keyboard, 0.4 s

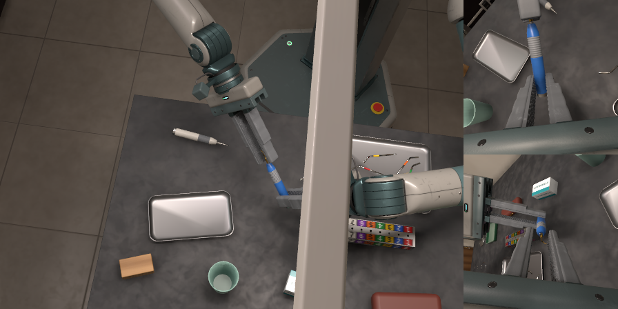R 125 1155 521, 47 57 -67, -60 77 22, 24. L 174 1210 449, -57 78 27, 68 26 68, 17. Camera 1326, 4 91 41, 100 -5 0

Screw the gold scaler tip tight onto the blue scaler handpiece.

R> k21 q26 j31 L> x16
